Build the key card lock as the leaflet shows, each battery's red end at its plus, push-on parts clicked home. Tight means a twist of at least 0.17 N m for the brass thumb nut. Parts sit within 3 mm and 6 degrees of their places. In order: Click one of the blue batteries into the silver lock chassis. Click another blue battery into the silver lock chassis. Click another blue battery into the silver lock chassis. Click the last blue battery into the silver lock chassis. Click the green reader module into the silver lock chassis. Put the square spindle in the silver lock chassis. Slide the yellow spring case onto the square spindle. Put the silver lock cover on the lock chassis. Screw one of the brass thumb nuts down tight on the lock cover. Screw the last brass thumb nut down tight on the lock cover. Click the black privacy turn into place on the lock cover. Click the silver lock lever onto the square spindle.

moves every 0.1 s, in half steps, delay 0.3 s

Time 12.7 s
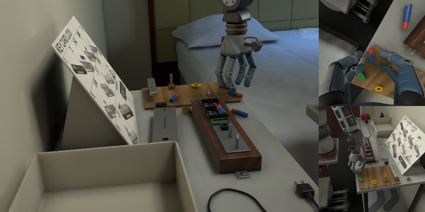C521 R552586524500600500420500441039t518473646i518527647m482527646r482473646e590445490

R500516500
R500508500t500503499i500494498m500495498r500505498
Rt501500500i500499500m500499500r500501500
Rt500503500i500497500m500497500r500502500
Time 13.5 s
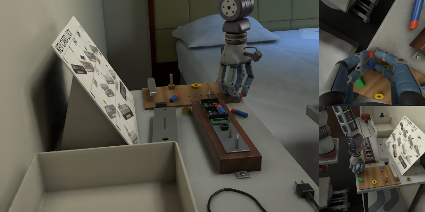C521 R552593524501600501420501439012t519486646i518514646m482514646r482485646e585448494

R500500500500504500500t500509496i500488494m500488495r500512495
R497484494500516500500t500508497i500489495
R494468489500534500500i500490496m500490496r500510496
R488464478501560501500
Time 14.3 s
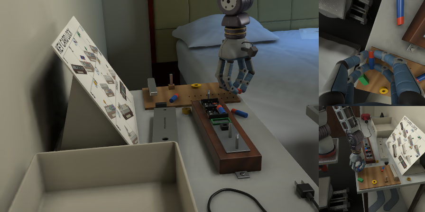C521 R551588522501600501408501461009t518487646i518511645m482512645r482487645e589445489

R484484465499594501500
R484484465499594501500
R482484466500594500500
R482486466500594500500
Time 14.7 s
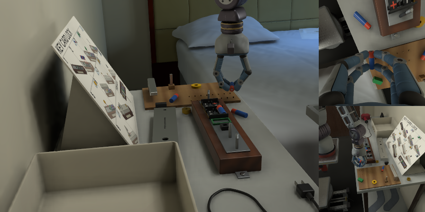C521 R547584515501600501403501526009t518487646i518511645m482512645r482487645e591443484

R482486466500596500500
R484484468501596501500
R484484468500594500500
R485484466499594501500
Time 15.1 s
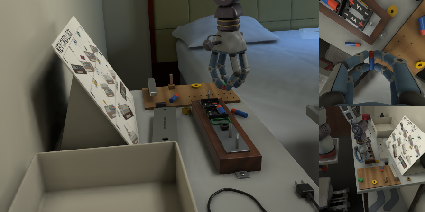C521 R543581508501600500441500581009t518487646i518511645m482512645r482487645e592442479

R482484466499594501500
R482484466500594500500
R482486466500594500500
R482490466500594500500
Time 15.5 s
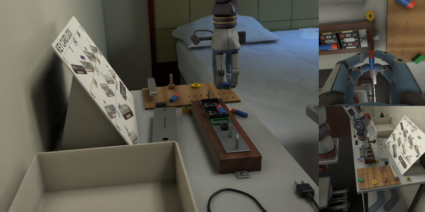C521 R540577501501600500505500600009t518487646i518511645m482512645r482487645e594441476

R484494468500596500500
R485502466500596500500
R485510466500590500500
R487528473500572500500
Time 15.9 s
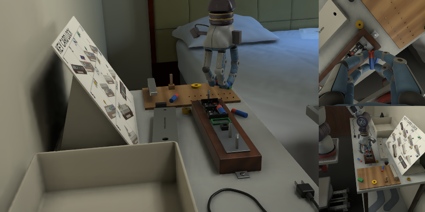C521 R536574494500600500567500574009t518487646i518511645m482512645r482487645e595441473

R491540483500550500500
R497530492499526501500
R500510497499510501500
hold
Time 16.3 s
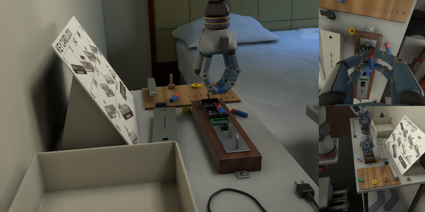C521 R533577487500600500598500521009t518487646i518511645m482512645r482487645e591441471

hold
R499504501500502500500
R497508500
R500510500500502500500
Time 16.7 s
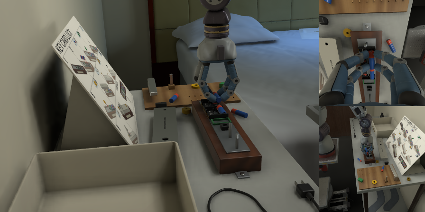C521 R533581486500600500600500509009t518487646i518511645m482512645r482487645e588442472

R500510500
R500510500
R500510500
hold
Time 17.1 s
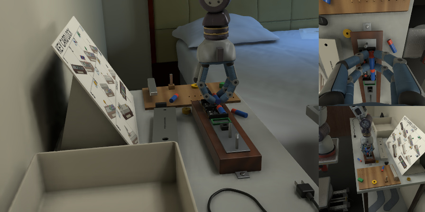C521 R532582486500600500600500508009t518487646i518511645m482512645r482487645e587443472

hold
R500504500t500506498i500492497m500493498r500508497
Rt500502499i500497499m500498499r500503499
Rt500499500i500501500m500501500r500499500
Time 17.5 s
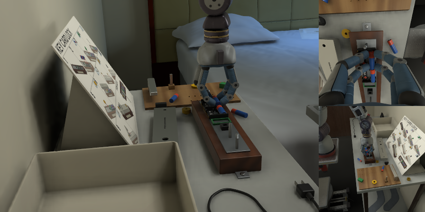C521 R532583486500600500600500508009t518487646i518512645m482512645r482487645e585443472

hold
R500502500t500499500i500501500m500501500r500499500
R500500500t500498501m500501500r500499500
R501492501501500499500t500496501i500502500m500502500r500497500
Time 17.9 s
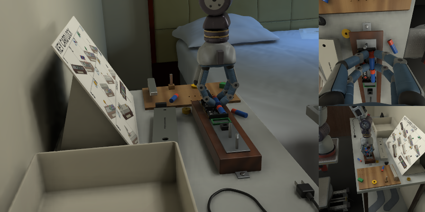C521 R532583486500600500600500508010t518487645i518512645m482513645r482486646e585443472

R501484501501498499500i500502500m500502500
R500482500i500504500m500502500
R500486500t500498500m500503500r500498500
R500492500i500503501m500503501r500498501
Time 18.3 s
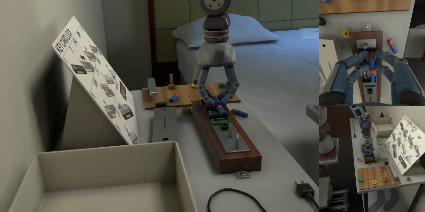C521 R532583486500600500600500508014t518485646i518514646m482515646r482485646e586443472

Rr500498501
hold
Ri500501500
Rt500501500i500499500m500499500r500502500
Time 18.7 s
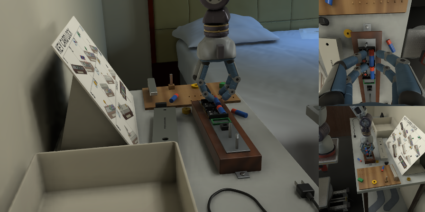C521 R532580486500600501600500509020t518482646i518518646m482518646r482482646e588442472

Rt500504500i500495500m500495500r500505500
R500502500
Rt500504500i500495500m500495500r500505500
R500502500t500504501i500495500m500495500r500505500
R500502500t500504501i500495500m500495500r500505500
R500504500t500504500i500495500m500495500r500505500
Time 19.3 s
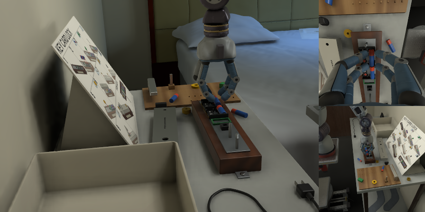C521 R532580486500600501600500509014t518485646i518515647m482515647r482485647e588442472

R500506500t500506500i500495500m500495500r500505500
R500508500t500506500i500495500m500495500r500505500
R500514500t500505500i500495500m500495500r500501500
R500522500t500505497i500491496m500491496r500509496
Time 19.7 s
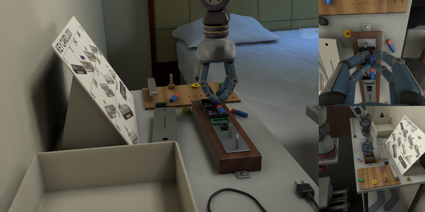C521 R532581486500600501600500509004t518490647i518509647m482509647r482491647e588443472

R500528500m500491495
R500530500
R500534500m500491496
R500536500
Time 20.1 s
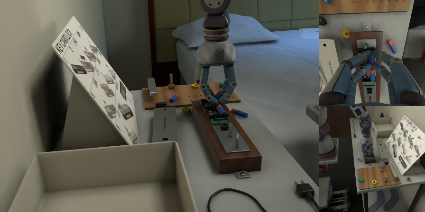C521 R532582486500600500600500509000t518494647i518508647m482508647r482492647e586443472

hold
hold
R503512500t500500499i500493498m500493499r500505499
R503490500503496500500t500488502i500507500m500506501r500492502
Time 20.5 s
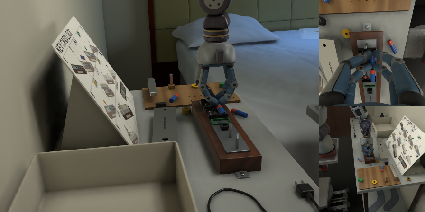C521 R532583486500600500600500508000t518495645i518509646m482509646r482492645e585443473

R504472501503486500500t500475502i500522501m500522501r500477502
R510458504501470499500t500473501i500528501m500528501r500472501
R519468510501442499500r500479500
R527484512500416497500
R529498514500404497500
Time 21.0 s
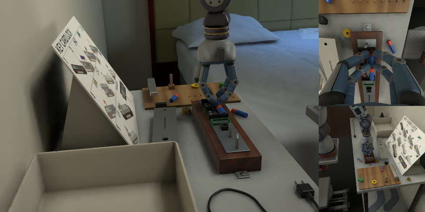C521 R533580486500600501599500512017t518482647i518515647m482515647r482485647e588442472

R531504514500402497500
R533510515500400497500
R530512515499400496500
R530514515499402496500
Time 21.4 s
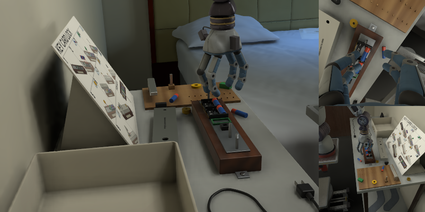C521 R538576489501600501579498561055t518465647i518535647m482535647r482465647e595440471

R531516514499402496500
R531522514499400496500
R530528515499404496500
R527536512499418496500
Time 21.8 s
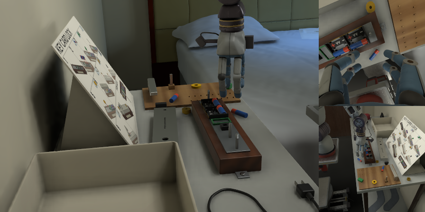C521 R544578492503600502520498598055t518464646i518536647m482536647r482464647e596440472

R520540508499436496500
R510530504499464499500
R503510503500488500500
R500500500
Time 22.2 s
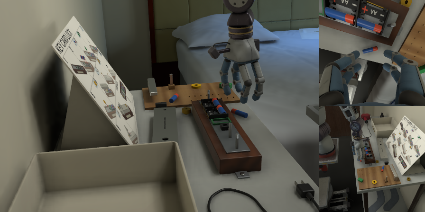C521 R551584495504600503454499589055t518464646i518536647m482536647r482464647e594441474

hold
R500502500500500500500
R499514501
R499526501500498500500
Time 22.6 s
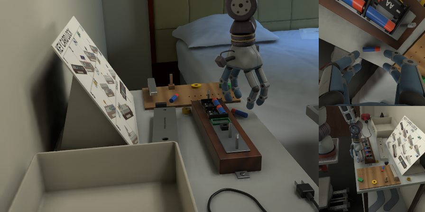C521 R552588495504600503441500581055t518464646i518536647m482536647r482464647e591442476

R500530500
R500524500
R500518500
R500510500
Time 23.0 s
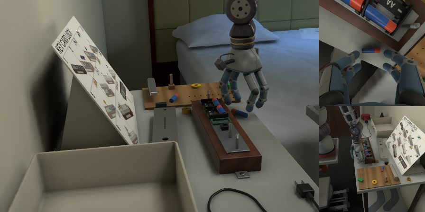C521 R552591495504600503440500580055t518464646i518536647m482536647r482464647e587443477

R500504500
hold
hold
Rt500503500i500496500m500496500r500504500
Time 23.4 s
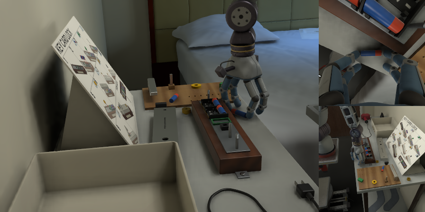C521 R552594495504600503440500580055t518464646i518535647m482536647r482464647e583445479

Rt500505500i500495500m500495500r500505500
Rt500505500i500495500m500495500r500505500
Rt500501500m500497499r500503499
Rt500505499i500491498m500492498r500508498
Rt500510497i500484496m500486496r500514496
Rt500512497i500482495m500485496r500515496
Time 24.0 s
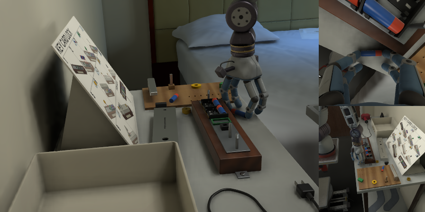C521 R552595495504600503440500580048t518468647i518532647m482531647r482469647e583445479

hold
Rt500513498i500482496m500494499r500506499
Rt500510498i500486497m500501501r500500501
Rt500508499i500489498m500505502r500495502
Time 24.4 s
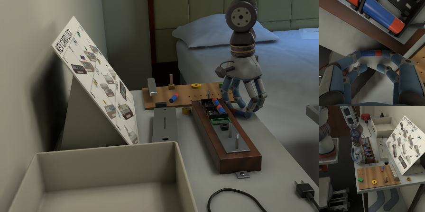C521 R552595495504600503440500580045t518469646i518530646m482517643r482483643e583445479

Rt500506499i500491499m500507503r500493503
Rt500505499i500492499m500507502r500492502
R500488500t500504499i500494499m500506501r500493501
R499466499500496500500i500495499m500505501r500495501
R491444492497478500500t500503500m500504501
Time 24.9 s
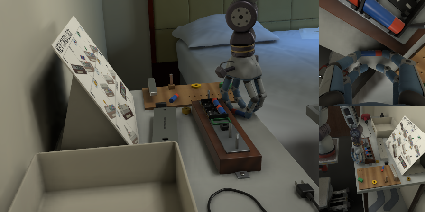C521 R552595495504600503440500580046t518469647i518531647m482519644r482481644e583445479

R480434483497450500500t500504499i500493499m500501500r500499500
R470440476496424501500t500507499i500490498m500497499r500503499
R466456472496412501500m500496499r500504499
R464472471496408501500i500490498
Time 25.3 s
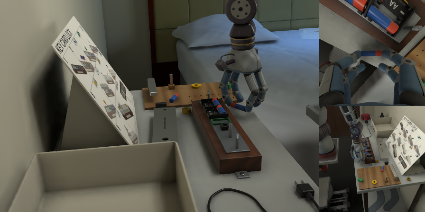C521 R551588495504600503435500576046t518469647i518531647m482525646r482475646e590442476

R466482469497406500500t500506499i500491498m500499500r500501500
R464490471499404501500t500505499i500493499m500502501r500498501
R463494470497404503500t500504499i500494499m500503501r500497501
R463494470497406503500t500503499m500503501r500497501
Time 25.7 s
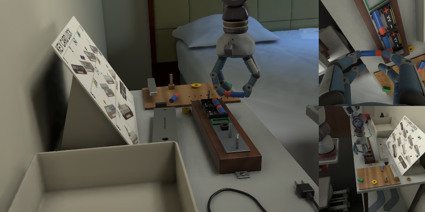C521 R544578489502600502404501527046t518469647i518531647m482522645r482478645e597440471

R464494471499406501500i500495499m500503500r500497500
R466496469500406503500
R464496471500406503500i500494499m500501500r500499500
R466500469501406504500t500507499i500489498m500495499r500505499
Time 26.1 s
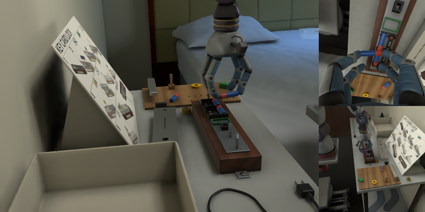C521 R536576483499600501409500459046t518469647i518531647m482524646r482475646e595440469

R463504470501404504500t500511497i500484496m500490497r500510497
R468512472501412504500t500512497i500483496m500489497r500511497
R474526478500428503500t500509498i500486497m500496499r500504499
R481528485500452503500t500507499i500489498m500503501r500497501
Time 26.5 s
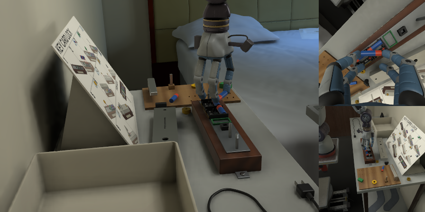C521 R529576477497600501455499411046t518469647i518531647m482525646r482475646e592441467

R490516493501478501500t500505499i500491498m500506502r500494502
R499502499i500493499m500506502r500494502
R500498500500500500500t500504499i500494498m500505501r500495501
Ri500495499m500504501r500496501
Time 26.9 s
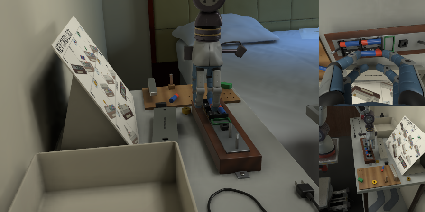C521 R523580472495600499506499400045t518469646i518530647m482518644r482482644e585443467

Rt500503500m500503501r500497501
R501502501t500505499i500493499m500501500r500499500
R501504501t500506499i500490498m500497499r500503499
R501506499i500491498
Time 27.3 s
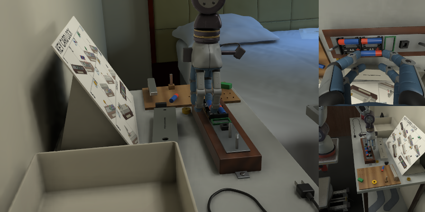C521 R523580471495600499508500400046t518469646i518531647m482525646r482475646e584443467

R501506499
R500508500i500492499m500501500r500499500
R500510500t500505499i500494499
R500508500t500504499m500503501r500497501
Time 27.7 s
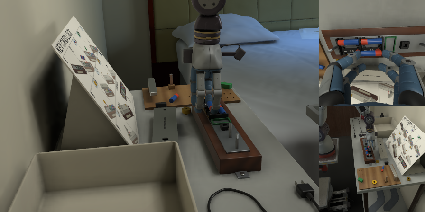C521 R523581471495600499508500400046t518469647i518531647m482523645r482477645e584444467

R500504500i500495499
Rt500505499i500493499m500500501r500500501
Rt500507499i500490498m500496499r500504499
Rt500508499i500489498m500494499r500506499
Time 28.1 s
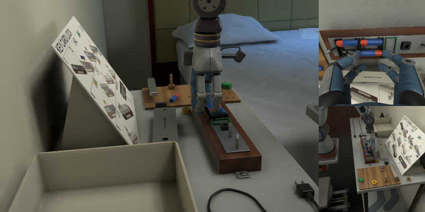C521 R523582471495600499508500400046t518469647i518531647m482525646r482475646e583444467

R500504500t500504499i500494499m500498499r500502499
Rt500499500i500501501m500503501r500497501
Ri500502501m500505501r500495501
Rt500499500i500503501m500505501r500495501
Rt500499500
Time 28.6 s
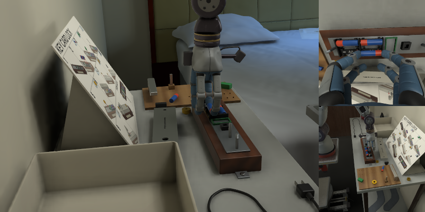C521 R523582471495600499508500400044t518469647i518529646m482521645r482479645e582444467

R500502500t500498500i500504501m500503500r500497500
R500498500t500494500i500509501m500506500r500494500
R500490500503498500500t500493500i500509500m500509500r500491500
R500484500t500496500i500505500m500508500r500492500
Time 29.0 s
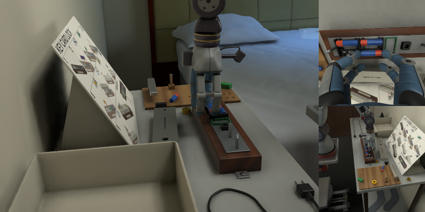C521 R523582471495600499508500400046t518467647i518530646m482526646r482474646e582444467

R500484500t500501500i500500499
R500488500i500498500
hold
hold
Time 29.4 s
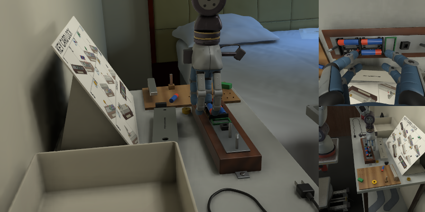C521 R523581471495600500509501400062t518461647i518539647m482534646r482466646e584443466

hold
Rt500503500i500497500m500497500r500503500
Rt500507500i500493500m500493500r500507500
Rt500510500i500490500m500490500r500510500
Rt500511500i500489500m500489500r500511500
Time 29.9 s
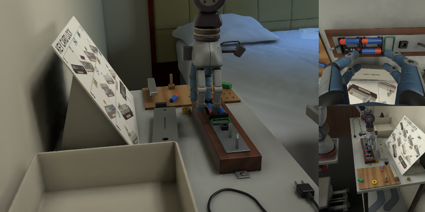C521 R523579472495600500509501400057t518463647i518537647m482536646r482464646e585443466

Rt500502500i500498500m500499500r500501500
Rt500512496i500482494m500483495r500517495
Rt500502500i500498500m500499500r500501500
Rt500503501i500497501m500497501r500503501
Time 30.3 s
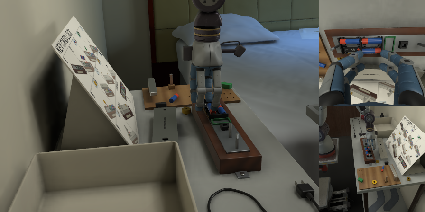C521 R523579471495600500509501400036t518475647i518526647m482525646r482475646e585443466

Rt500511497i500484495m500484495r500516495
Rt500500501i500500501m500501501r500499501
R500508500t500498501i500504501m500504501r500496501
R500522500t500494502m500509503r500491503
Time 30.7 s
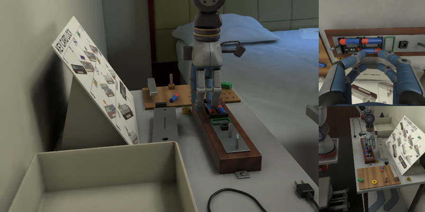C521 R523579471495600500509501400026t518479646i518520646m482520646r482479646e585443466

R500532500
R500534500t500497501
R500534500i500504502
R499538499t500496502i500504503
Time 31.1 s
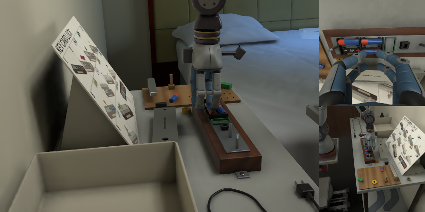C521 R523581472495600500509501400021t518481646i518518645m482520646r482480646e584443466

R499538499t500499501i500499501m500494498r500506498
Rt500506499i500490498m500486495r500514495
Rt500513496i500480494m500476490r500524490
R501536499t500520493i500470489m500472486r500528486
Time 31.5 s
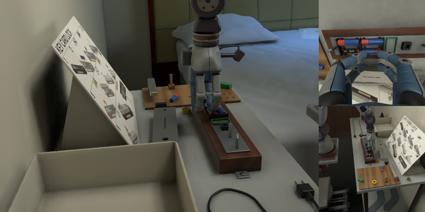C521 R523582472496600501509502400021t518482644i518519644m482520646r482480646e582444466

R501534496t500517495i500478491m500482491r500518491
R503518489t500511498i500492496m500487493r500513493
R503496489t500501503i500508504m500501500r500499500
R501476496494506503500t500489505i500523508m500516504r500484504
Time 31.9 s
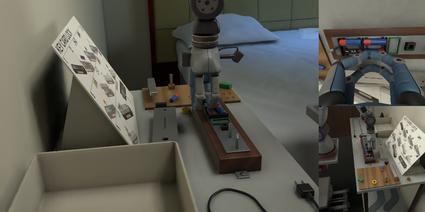C521 R523583473496600502509503400000t519487640i518499637m482505641r482495641e581445467

R497456509496514501500t500484505i500526508m500522505r500478505
R489456534499538501500
R480472564500570500500m500510502r500490502
R475490587500592497500
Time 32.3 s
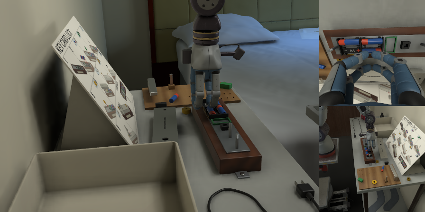C521 R523580472496600501507501400014t519482644i518512643m482513643r482487643e583444466

R473502594501600499500
R472508595504600499500
R470512594504600499500
R470512594506600500500
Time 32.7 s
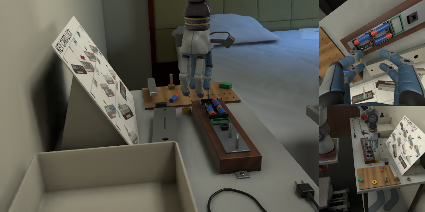C521 R519575486498600502456501410038t519473647i518527646m482527646r482473646e585443470

R472512592507600501500
R472516592509600503500
R472522592507600504500
R477532581507586504500
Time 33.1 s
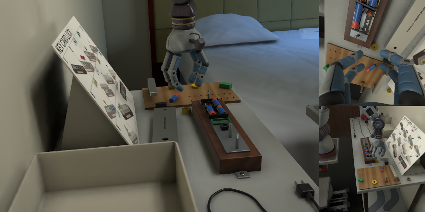C521 R513577506501600506408503462038t519473647i518527646m482527646r482473646e577447478

R483540558506564503500
R491536533506538503500
R496518513
hold
